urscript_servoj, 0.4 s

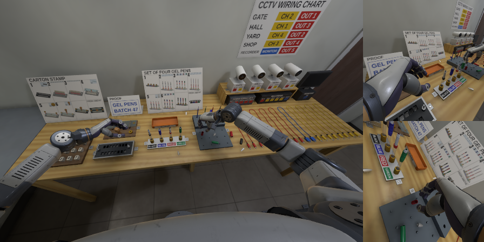R joints 36 47 -45 102 55 -59 2, 554 -197 83, 0 0 -100, 79 61 0, 24, tips 15 27 125, 23 66 126, 6 66 126, -10 40 66, -21 39 59. L joints 15 60 -26 99 118 -35 -19, 532 241 154, 3 -73 -68, -92 25 -30, 24, tips 15 -27 124, 21 -66 126, 4 -66 126, -12 -67 122, -27 -69 109. Torso joints 726. Base. Head -7 49. Camera 128 -9 655, 66 -8 -75, -12 -99 0
servoj([0.6201, 0.8135, -0.7929, 1.7831, 0.9640, -1.0331, 0.0323]) # right
rq_move(191) # right
set_thumb([0.015, 0.027, 0.125]) # right
set_index([0.023, 0.066, 0.126]) # right
set_middle([0.006, 0.066, 0.126]) # right
set_ring([-0.010, 0.040, 0.066]) # right
set_little([-0.021, 0.039, 0.059]) # right
servoj([0.2537, 1.0466, -0.4612, 1.7235, 2.0566, -0.6054, -0.3398]) # left
rq_move(192) # left
set_thumb([0.015, -0.027, 0.124]) # left
set_index([0.021, -0.066, 0.126]) # left
set_middle([0.004, -0.066, 0.126]) # left
set_ring([-0.012, -0.067, 0.122]) # left
set_little([-0.027, -0.069, 0.109]) # left
set_torso([0.726])
set_base([0.000, 0.000, 0.0000])
set_head([-0.1196, 0.8491])

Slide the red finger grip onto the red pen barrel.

servoj([0.5698, 0.7885, -0.8130, 1.7243, 0.9226, -0.9512, 0.0023]) # right
set_ring([-0.010, 0.041, 0.065]) # right
set_little([-0.021, 0.040, 0.059]) # right
rq_move(191) # left
set_middle([0.004, -0.066, 0.125]) # left
set_base([0.000, 0.000, 0.0001])
